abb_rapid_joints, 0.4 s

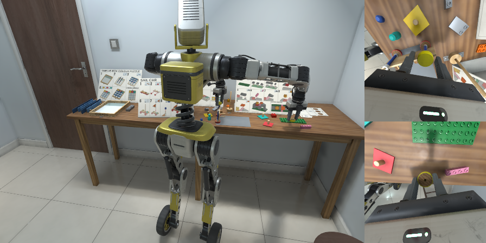R joints 74 61 -103 56 -77 59 -36, 478 -511 69, 9 5 -99, 48 -88 0, 37. L joints 62 0 -72 62 -122 91 131, 488 -26 104, 0 0 -100, 96 -28 0, 51. Torso joints 457. Base. Camera -889 -400 643, 81 40 -44, 43 -90 -3
T_ROB_R: MoveAbsJ [74.2,61.2,-103.1,56.4,-77.3,58.6,-36.5], vmax, fine, tool0;
T_ROB_R: g_MoveTo 36.6;
T_ROB_L: MoveAbsJ [62.5,0.4,-72.4,61.9,-122.2,91.0,130.6], vmax, fine, tool0;
T_ROB_L: g_MoveTo 50.8;
Set_torso [457.0];
Set_base [0.0,0.0,0.0];

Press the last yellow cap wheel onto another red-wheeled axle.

T_ROB_R: MoveAbsJ [75.1,62.9,-101.7,58.7,-75.1,60.3,-36.8], vmax, fine, tool0;
T_ROB_R: g_MoveTo 0.0;
T_ROB_L: MoveAbsJ [63.7,1.4,-71.4,64.6,-121.2,92.9,131.6], vmax, fine, tool0;
Set_base [-0.1,0.0,0.0];
